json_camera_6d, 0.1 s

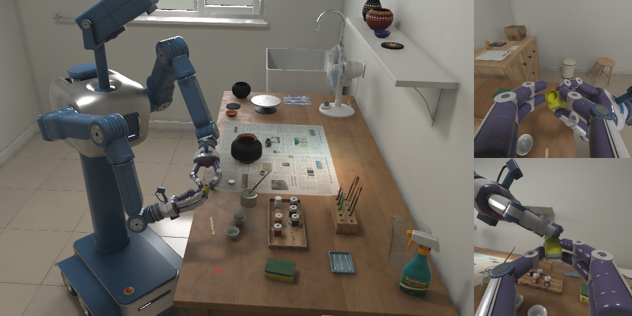R -120 121 1440, 92 -39 -4, 9 33 -94, 19, tips 0 -18 144, 12 18 146, -12 18 146. L -104 87 1432, 3 77 -63, -100 4 1, 19, tips 0 18 146, 12 -17 147, -12 -18 147. Camera 1028, 1 -87 -50
{"right": {"position": [-0.120, 0.121, 1.440], "rotation": [-0.379, -0.861, -0.339, 0.093, 0.329, -0.940], "gripper": 0.019, "thumb": [0.000, -0.018, 0.144], "index": [0.012, 0.018, 0.146], "middle": [-0.012, 0.018, 0.146]}, "left": {"position": [-0.104, 0.087, 1.432], "rotation": [-0.033, -0.632, -0.774, -0.999, 0.041, 0.009], "gripper": 0.019, "thumb": [0.000, 0.018, 0.146], "index": [0.012, -0.017, 0.147], "middle": [-0.012, -0.018, 0.147]}}

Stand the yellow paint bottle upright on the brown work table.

{"right": {"position": [-0.120, 0.121, 1.440], "rotation": [-0.381, -0.860, -0.340, 0.094, 0.330, -0.939], "gripper": 0.004, "thumb": [0.000, 0.008, 0.131], "index": [0.012, -0.004, 0.137], "middle": [-0.012, -0.004, 0.136]}, "left": {"position": [-0.103, 0.087, 1.432], "rotation": [-0.033, -0.632, -0.774, -0.999, 0.041, 0.009], "gripper": 0.007, "thumb": [0.000, 0.010, 0.142], "index": [0.012, -0.010, 0.144], "middle": [-0.012, -0.011, 0.144]}}
